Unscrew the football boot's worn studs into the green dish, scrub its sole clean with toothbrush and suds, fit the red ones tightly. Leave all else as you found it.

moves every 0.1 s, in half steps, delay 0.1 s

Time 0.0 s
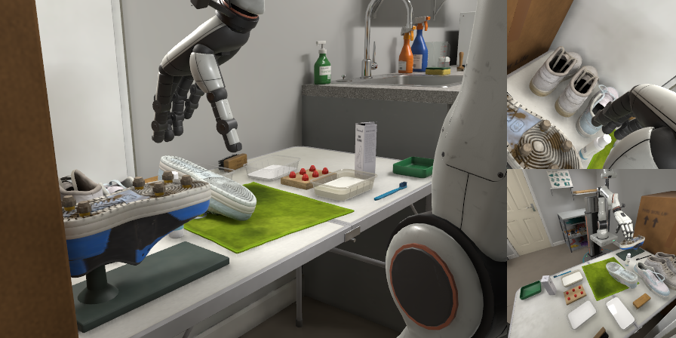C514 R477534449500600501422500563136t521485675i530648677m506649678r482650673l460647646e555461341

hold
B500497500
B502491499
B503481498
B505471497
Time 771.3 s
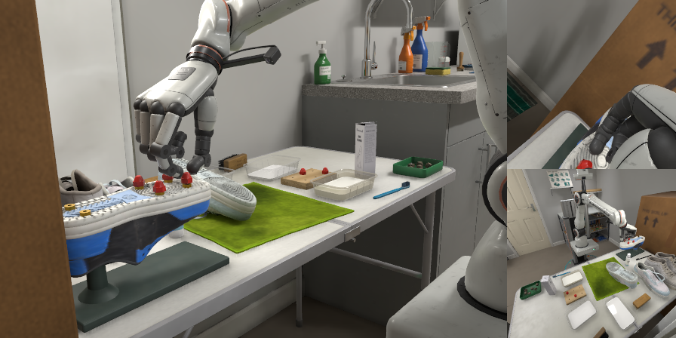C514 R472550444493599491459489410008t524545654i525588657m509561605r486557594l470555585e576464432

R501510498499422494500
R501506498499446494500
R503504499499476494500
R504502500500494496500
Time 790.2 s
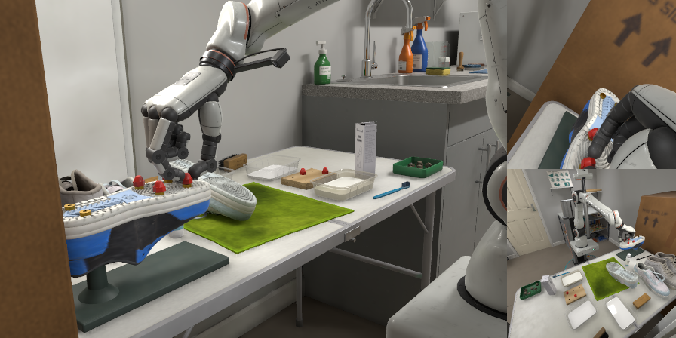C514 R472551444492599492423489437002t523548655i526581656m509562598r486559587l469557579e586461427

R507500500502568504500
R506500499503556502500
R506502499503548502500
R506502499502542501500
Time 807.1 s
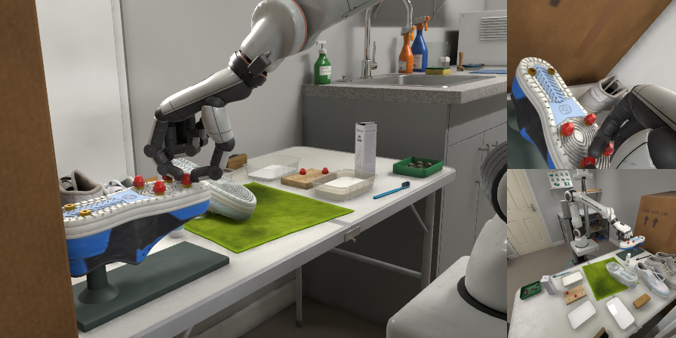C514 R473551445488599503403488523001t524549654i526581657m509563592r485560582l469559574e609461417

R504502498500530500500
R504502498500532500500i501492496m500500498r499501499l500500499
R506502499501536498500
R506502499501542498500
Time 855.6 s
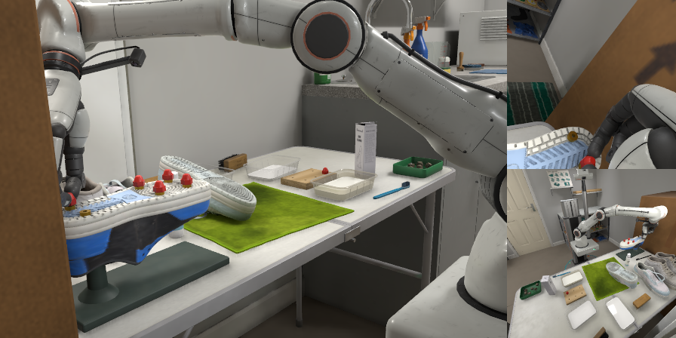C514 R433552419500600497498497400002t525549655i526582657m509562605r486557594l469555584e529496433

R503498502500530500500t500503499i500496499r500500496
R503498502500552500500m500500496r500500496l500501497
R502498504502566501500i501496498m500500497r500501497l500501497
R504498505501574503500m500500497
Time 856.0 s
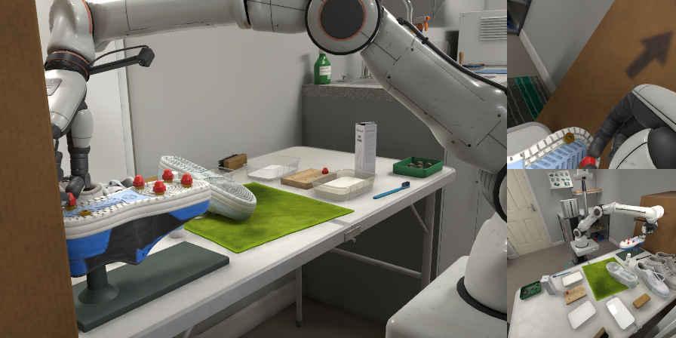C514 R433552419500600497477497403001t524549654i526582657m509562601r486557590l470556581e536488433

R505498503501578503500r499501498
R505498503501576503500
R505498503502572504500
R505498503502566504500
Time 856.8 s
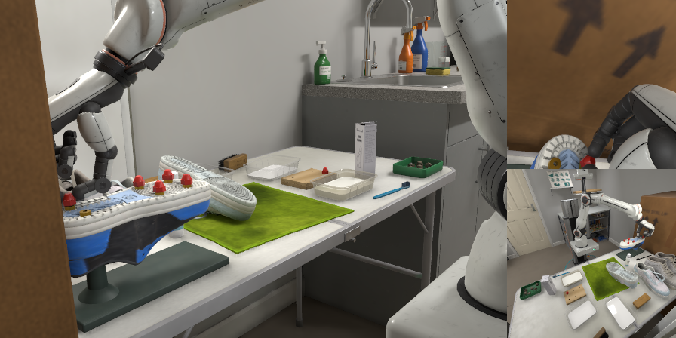C514 R433551420497600499404497473001t524550654i526582656m509562598r486558587l469557579e567466423

R504498500502540501500
R503498502502538501500
R503498502502540501500
R503500499502540501500
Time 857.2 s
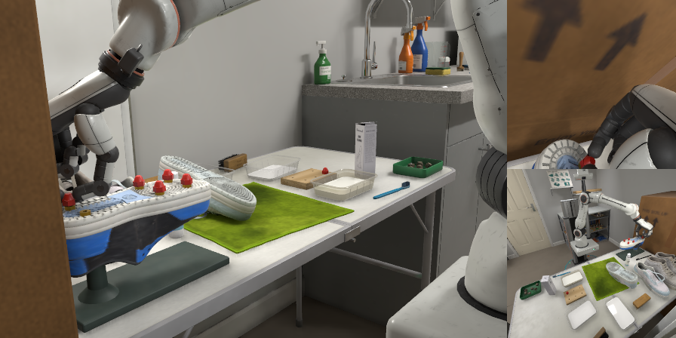C514 R433551420497600500400497501001t525550654i526582656m509562598r486558587l469557579e570465421

R503500499503542499500
R504500500503546499500
R504500500502548501500
R503500499502542501500t501504498i501495498m500500498r500501498l501500499
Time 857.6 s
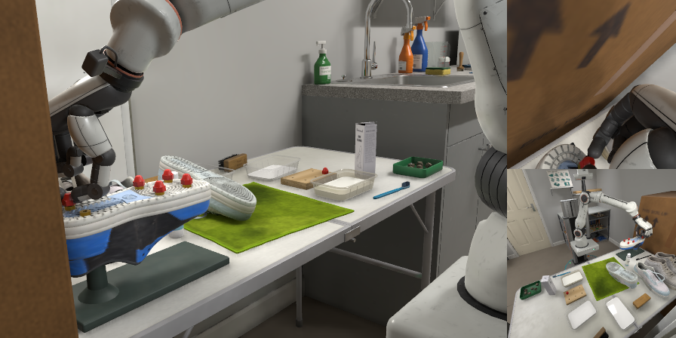C514 R434551420497600501405496532001t524549654i526582656m509562598r486558587l469557579e570465418

R503500499501522498500
R500500500501506498500t501506498i501494498m500501497r500501497l500501498
hold
Rt501508497i501494497m500501497r500501497l500501498
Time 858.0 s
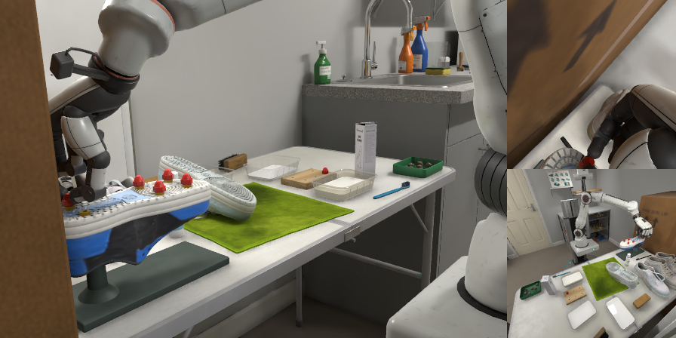C514 R434551420497600502413496550002t525549654i526581656m509562596r486559585l470558577e568466416

R503500499t500505498i500496498m500500499r500500499
R503498499t500501500i500499500m500499501r500500501l500500501
R502496501500492500500t500499500i500501500
R502494501500474500500t500498500i500502500r500500501
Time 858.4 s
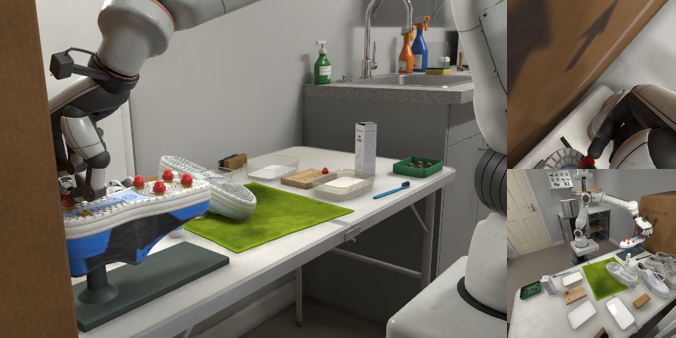C514 R434551420497600503413496549001t524549654i526581657m510562594r486559584l469558576e568466416

R502492501498460499500t500497500i500503500
R500490500498456499500t500496500i499506500m500500503r500499502l501499502
R499490502499454502500t500498500m500500506r500498504l501498504
R499492502498456503500m499500508r500497505l501498504
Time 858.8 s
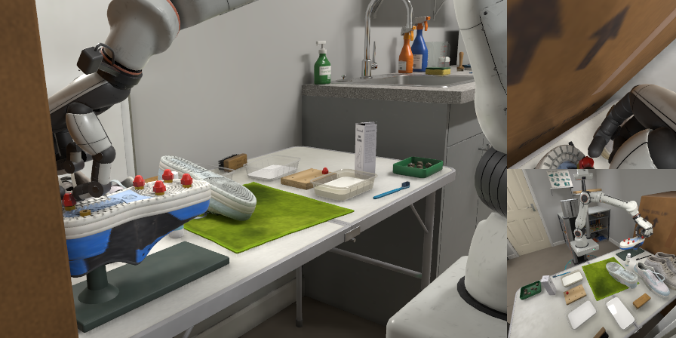C514 R434550420497600502402497522008t524545654i525586657m510562597r486558586l469557578e570465419

R501496503497460501500m499500506r500498504l501498504
R500498500497460501500r500500503l500500502
R500498500497460501500m500500502r500500502l500500503
R502498501497458501500m500500502r500501502
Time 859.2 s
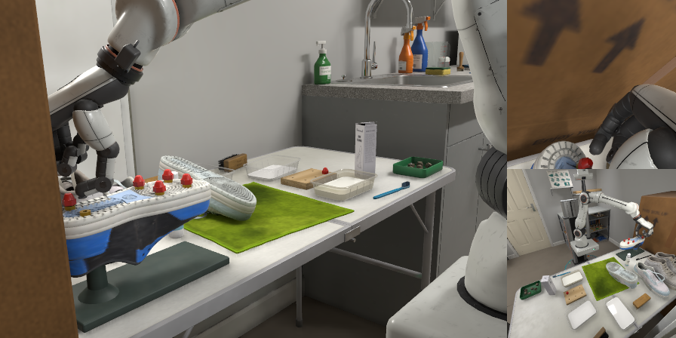C514 R433550420497600501400497495009t524545654i525588657m509562604r486556591l470555583e569465421

R500498500497456501500r500501502l501500501
R500496500497452501500
R500496500497446501500
R500496500497440501500
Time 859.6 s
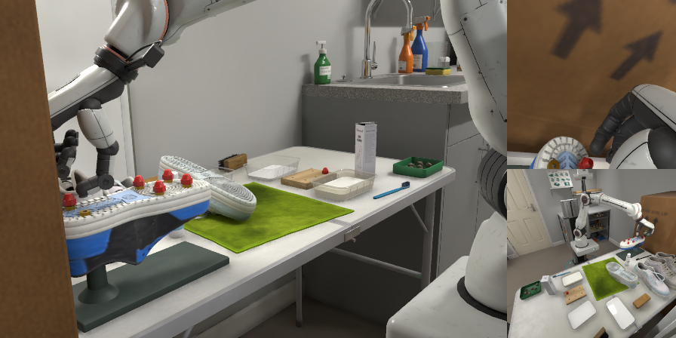C514 R433550420497600500410497457009t524545654i525588657m509561605r486557593l470556584e563468425

R498498499498436499500
R498498499498430499500
R501500498497424498500
R503504499497422498500
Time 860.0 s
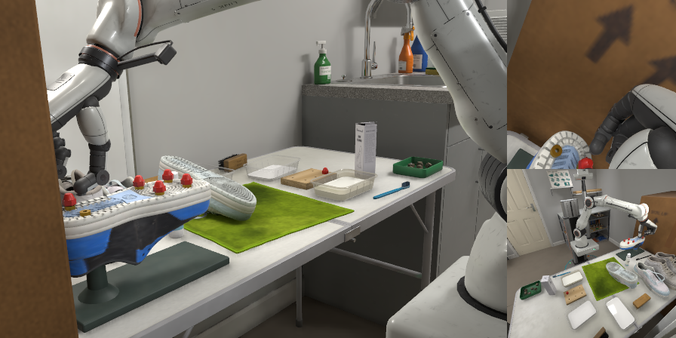C514 R433550420497600500436498424009t524545654i525588657m509561605r486557593l470556584e553474428

R501506498497426498500
R501506498498434496500
R502504497498450496500
R502502497499474497500
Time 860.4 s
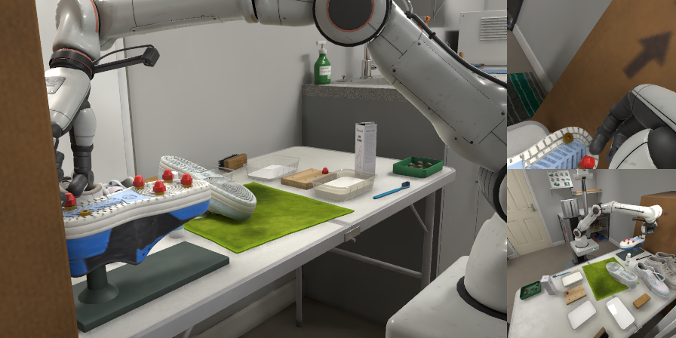C514 R433552419498600498490498401009t524545654i525588657m509561605r486557593l470556584e532493433

R503498499499492497500
hold
hold
Rt500504500i500496500
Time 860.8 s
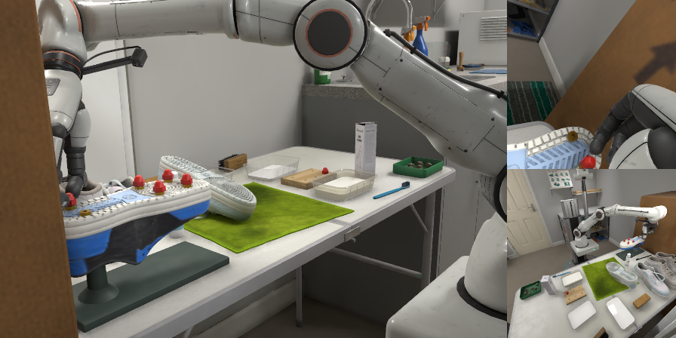C514 R433552419500600497497497400009t524545654i525588657m509561605r486557593l470556584e530496433

Rt500505500i500495500
R503498499i501495500
Rt500503500i501494499
Rt500498500i501494499
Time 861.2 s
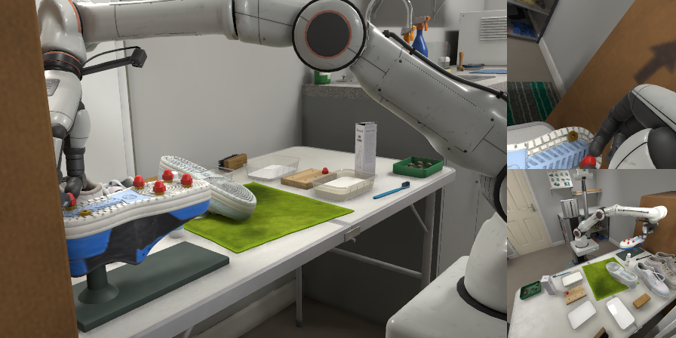C514 R433552419500600497497497400002t524549654i525584657m509561605r486557593l470556584e530496433

Rt500500499i500498499
Rt500502498i500497498m500500497r500500497l500500498
Ri500498498m500500496r500500496l500500496
R503498502500506500500t501504499i501496498m500500496r500500496
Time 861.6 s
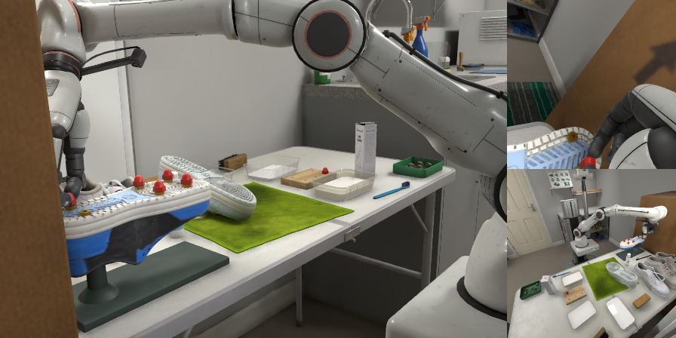C514 R433552419500600497497497400002t524549654i526582657m509562604r486557593l470556584e530496433

R503498502500526500500m500500496r500501497l501501497
R503498502502548501500
R503498502501564503500r500501498
R503498502501574503500m500500499l500500499
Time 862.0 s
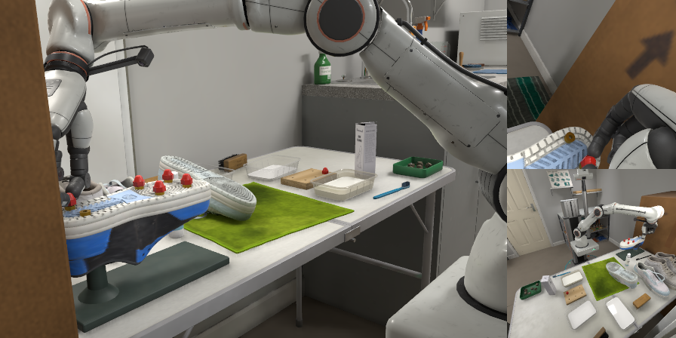C514 R433552419500600498478498402001t524550654i526582657m509562599r486558588l470557580e536488433

R503498502501578503500
R503498502500576504500
R503498502501570506500
R504498500502566504500
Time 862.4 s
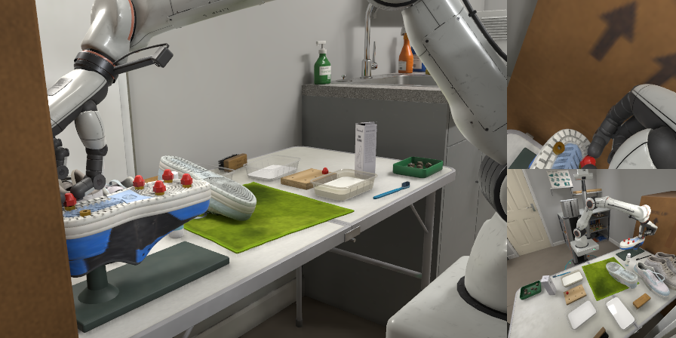C514 R433552420499600498425498434001t525549654i526582657m509562598r486558587l470557579e557471427

R504498500502560504500
R504498500501554503500
R504498500502548501500
R504498500503546502500
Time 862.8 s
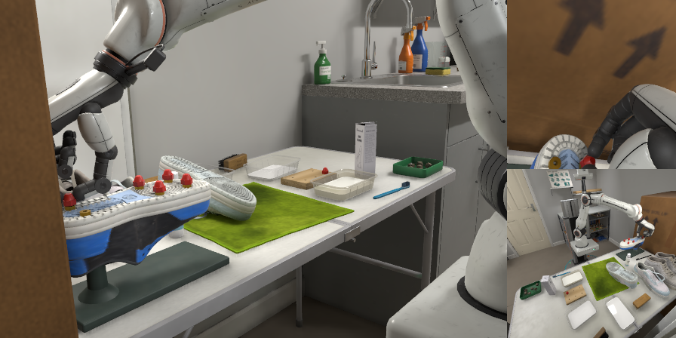C514 R433552420497600499404497472001t525549654i526582657m509562598r486558587l470557579e566467423

R503498499503542502500
R503498499502540501500
R503498499502538501500
R503500499502538501500
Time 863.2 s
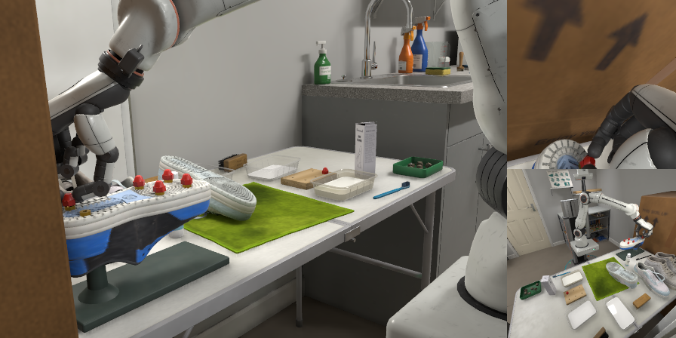C514 R433551420497600500400497504001t525549654i526582657m509562598r486558587l470557579e570465420

R503500499503542499500
R503500499503546499500
R503500499503548499500
R503500499503542499500
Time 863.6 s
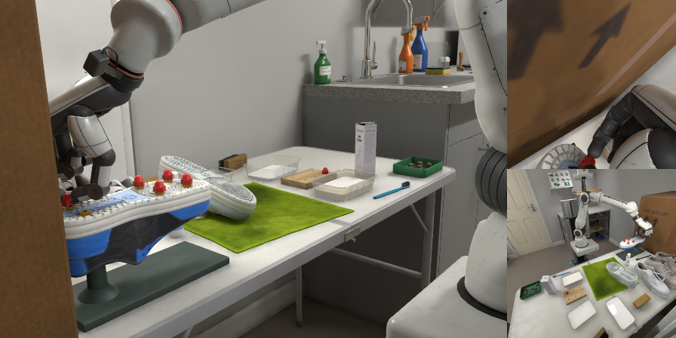C514 R434551420497600501405496531001t525549654i526582657m509562598r486558587l470557579e570465418

R502500501503526499500
hold
hold
R502500501500500500500i500497499
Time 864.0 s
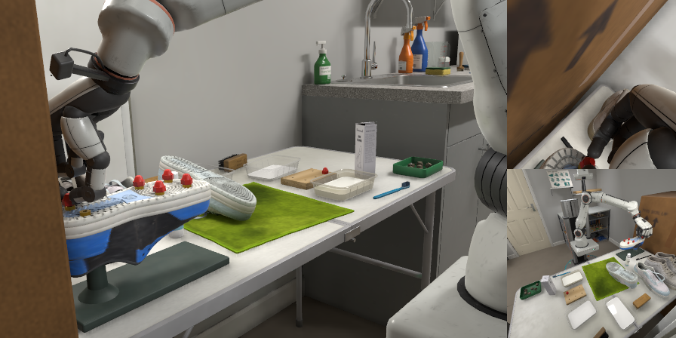C514 R434551420497600502413496550001t525549654i526581656m509562598r486558587l470557579e568466416

R502498501t500502499i500499499
R502496501500496500500t500499500i501500500
R500494500500480500500i500501500
R500492500500462500500t500498500i500502500
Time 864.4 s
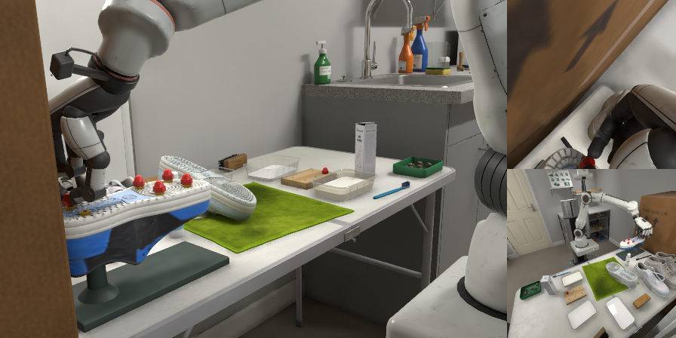C514 R434551420496600502413496549002t525549654i526581656m509562598r486558587l470557579e568466416

R502492501500454500500t500496500i499506500m500500502r500500501l500500501
R502490501500454500500t500497500m500500503r500500503l500500502
R499492502497458501500t500499500i499504500m500500503l501498504
R499496502497460501500m500500503r499500503
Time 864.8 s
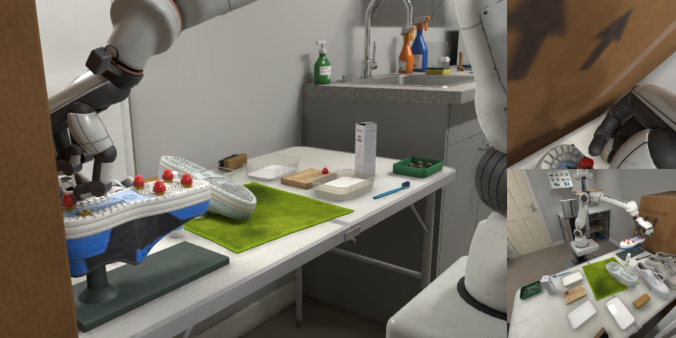C514 R434550420497600502402496520008t524545654i526587656m509561600r486558588l469557580e570465419

R500498500497460501500m500500503r499500503l500500503
R502498501497460501500m500500503r500500503l500500502
R502498501497458501500m500500503r500499502
R500498500497456501500
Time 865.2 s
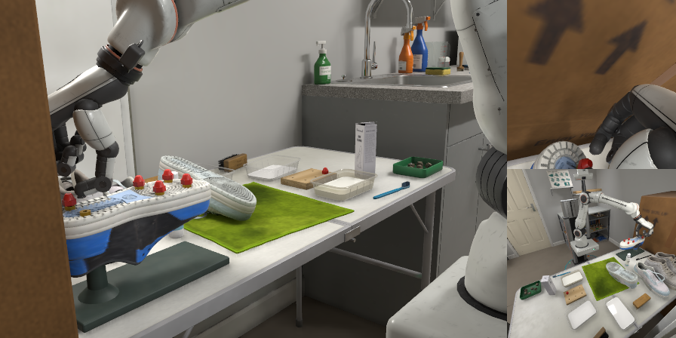C514 R433550420497600501401497490008t524545654i525588656m509561604r486558592l470556584e569466421

R500498500498452499500
R500498500498448499500m500501500r500500501
R499498497497444501500
R501498498497438501500
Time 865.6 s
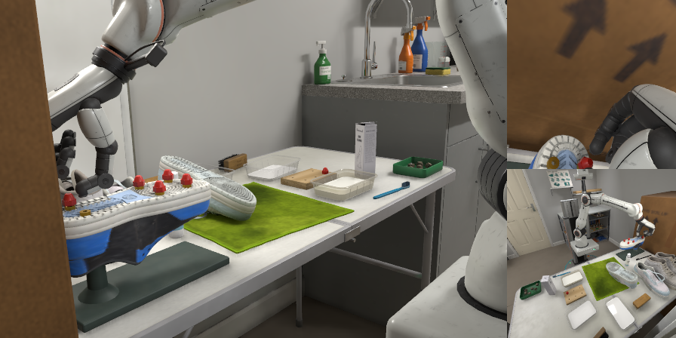C514 R433550420497600500410498456008t524545654i525588656m509561605r486557593l470555585e563468425

R501498498498430499500
R501498498497424498500
R501502498497424498500
R501506498497426498500
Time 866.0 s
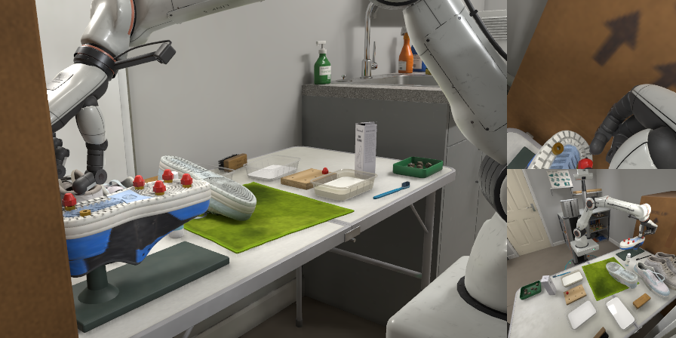C514 R433550419497600499444498417008t524545654i525588656m509562605r486557594l470555585e549476430

R502508497498432496500
R502508497498444496500
R502502497499466497500
R504500498499486497500
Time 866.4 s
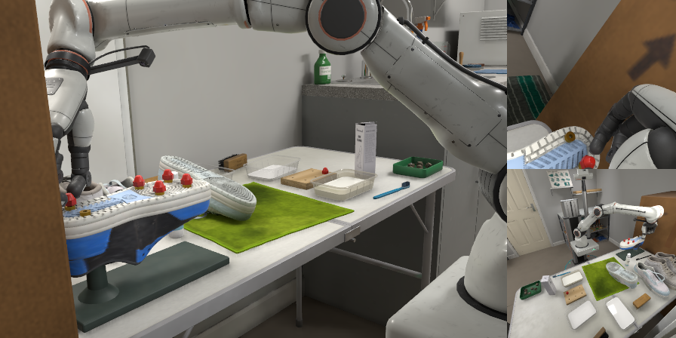C514 R433552419498600498491498400008t524545654i525588656m509562605r486557594l470555585e533492433

hold
hold
Rt500502500i500498500
Rt500505500i500495500
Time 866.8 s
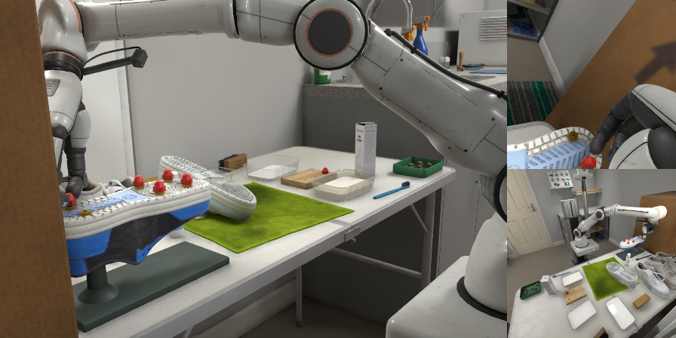C514 R433552419500600497497497400008t524545654i525588656m509562605r486557594l470555585e530495433

hold
Ri501495500
Rt500498500i501495500
Ri500498500
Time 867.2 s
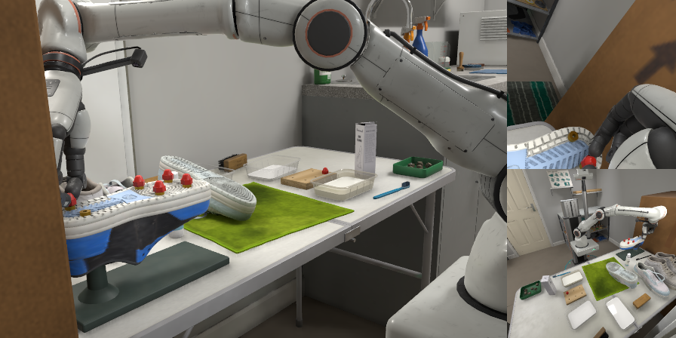C514 R433552419500600497497497400002t524549655i526583657m509562605r486557594l470555585e530495433

Rt500502499i500498498m500500499r500500499l500500499
Ri500497498m500500496r500501496l501501497
R502498501500502500500t500504499m500500495r500500496l501501496
R502498501500520500500i501496499m500500495r500500496l501501496
